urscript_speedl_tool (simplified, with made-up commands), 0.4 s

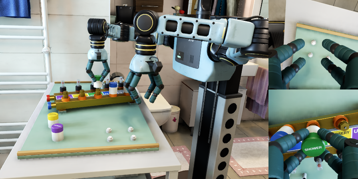R -151 283 1016, 0 100 0, -98 0 -21, 12, tips 19 -14 130, 19 14 131, -19 15 130, -19 -15 131. L 36 246 681, 0 100 0, -93 -1 -37, 27, tips 18 22 131, 19 -21 131, -19 -21 131, -19 22 131. Base. Camera 432, 1 31 95, 100 -4 0

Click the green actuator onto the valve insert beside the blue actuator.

right: speedl(in_tool([-0.004, 0.000, 0.034, 0.00, 0.00, 0.04]), a=5)
right: rq_move(255)
right: set_thumb([0.000, 0.000, 0.000])
right: set_index([0.000, 0.000, 0.000])
right: set_middle([0.000, 0.000, 0.000])
right: set_ring([0.000, 0.000, 0.000])
left: speedl(in_tool([0.000, 0.000, 0.000, 0.00, 0.00, 0.00]), a=5)
left: rq_move(194)
left: set_thumb([0.000, 0.000, 0.000])
left: set_index([0.000, 0.000, 0.000])
left: set_middle([0.000, 0.000, 0.000])
left: set_ring([0.000, 0.000, 0.000])
set_base([0.000, 0.000, 0.000])
